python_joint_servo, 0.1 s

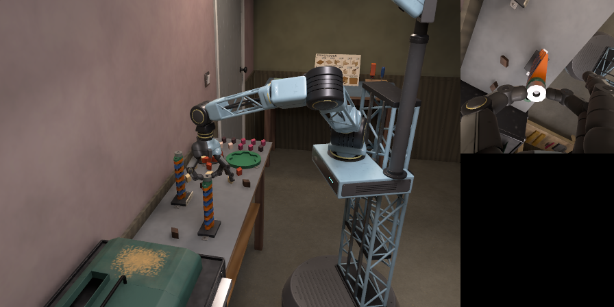R joints -60 53 -77 107 56 69 131, 674 94 251, 0 0 -100, -98 -22 0, 30, tips 0 -29 158, 30 95 176, 0 24 160, -30 94 176. Torso joints 556. Base. Camera 708 1483 1017, -8 -90 -43, -99 10 -2
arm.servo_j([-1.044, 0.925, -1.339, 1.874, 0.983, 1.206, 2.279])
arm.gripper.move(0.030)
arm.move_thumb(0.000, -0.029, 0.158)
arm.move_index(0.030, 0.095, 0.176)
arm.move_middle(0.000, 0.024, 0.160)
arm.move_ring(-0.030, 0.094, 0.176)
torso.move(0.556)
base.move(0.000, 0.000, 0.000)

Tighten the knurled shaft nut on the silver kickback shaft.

arm.servo_j([-1.062, 0.983, -1.398, 1.875, 1.036, 1.260, 2.638])
arm.gripper.move(0.016)
arm.move_thumb(0.000, -0.020, 0.154)
arm.move_middle(0.000, 0.009, 0.153)
